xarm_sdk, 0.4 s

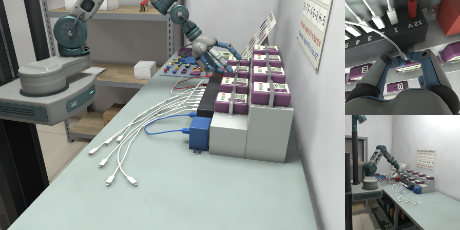R 607 341 922, 64 2 -77, 65 52 56, 67, tips 0 -3 154, 25 0 160, 0 83 157, -87 0 158. Base. Camera 744 -794 1276, -26 86 -44, 96 28 -1
arm.set_servo_cartesian([606.8, 341.0, 922.5, 144.0, 18.8, 115.6])
arm.set_gripper_position(353)
arm.move_thumb(0.0, -3.0, 153.8)
arm.move_index(25.4, 0.0, 159.7)
arm.move_middle(0.0, 82.6, 157.3)
arm.move_ring(-87.0, 0.0, 157.7)
base.move(0.0, 0.0, 0.0)

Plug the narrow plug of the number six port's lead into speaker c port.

arm.set_servo_cartesian([608.8, 342.7, 922.9, 143.6, 18.8, 115.5])
arm.set_gripper_position(356)
arm.move_thumb(0.0, -4.0, 154.8)
arm.move_index(6.4, 3.0, 152.7)
